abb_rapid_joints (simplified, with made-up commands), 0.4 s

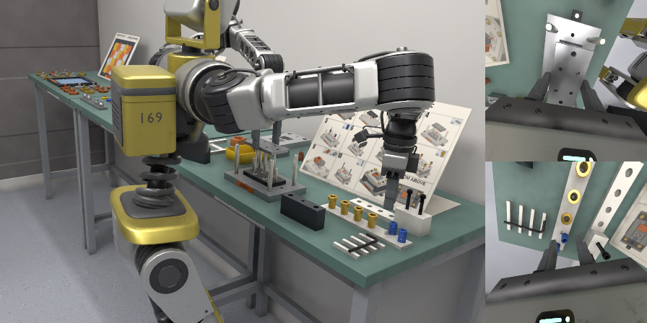R joints 114 51 -125 108 -80 71 -84, 426 -245 84, 0 0 -100, 72 70 0, 34. L joints 112 39 -108 135 -80 75 15, 287 112 126, 0 0 -100, -97 -22 0, 58. Torso joints 421. Base. Camera -265 -1011 488, 38 87 -32, 92 -38 4
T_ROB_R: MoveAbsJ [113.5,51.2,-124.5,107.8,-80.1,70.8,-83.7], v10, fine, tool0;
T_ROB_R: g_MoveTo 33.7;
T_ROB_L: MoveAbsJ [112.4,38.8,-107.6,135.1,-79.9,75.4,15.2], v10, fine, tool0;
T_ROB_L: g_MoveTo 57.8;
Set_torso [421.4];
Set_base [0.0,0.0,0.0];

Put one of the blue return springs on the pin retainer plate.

T_ROB_R: MoveAbsJ [109.1,52.6,-124.6,105.3,-83.2,68.4,-84.9], v80, fine, tool0;
T_ROB_L: MoveAbsJ [112.4,38.8,-107.7,135.0,-80.0,75.4,15.1], v10, fine, tool0;
T_ROB_L: g_MoveTo 45.9;
Set_torso [423.4];
